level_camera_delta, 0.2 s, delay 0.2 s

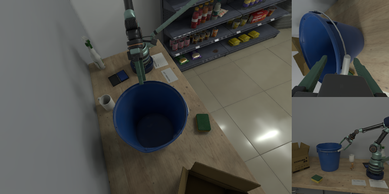R -82 483 386, 9 74 -66, 5 66 75, 70. Camera 1664, -12 85 52, 99 14 0

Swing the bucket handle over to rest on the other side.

R502514479494500500500
